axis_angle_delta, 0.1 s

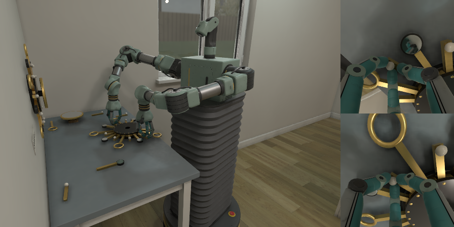R 377 -451 873, 4 -2 -100, -21 98 -3, 11, tips 0 -21 148, 10 0 145, -9 0 145. L 345 -177 872, 0 0 -100, 94 -33 0, 14, tips 0 8 145, 24 -12 149, 0 -11 145. Base. Camera 1022 683 1404, -67 -66 -35, -70 71 1

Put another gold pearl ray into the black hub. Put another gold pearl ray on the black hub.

right position: -0.1 0.6 -0.1; rotation: 0.98 0.17 0.14 1.0; gripper: 0.0; thumb: 0.0 2.3 -1.0; index: -1.8 -0.5 -1.1; middle: 1.7 -0.5 -1.1
left position: 0.2 -2.4 0.3; rotation: -0.83 -0.22 -0.52 1.7; gripper: 0.0; thumb: -0.1 -1.2 -0.7; index: -2.8 1.6 -1.4; middle: 1.0 1.7 -1.1
base: 0.0 0.0 0.0
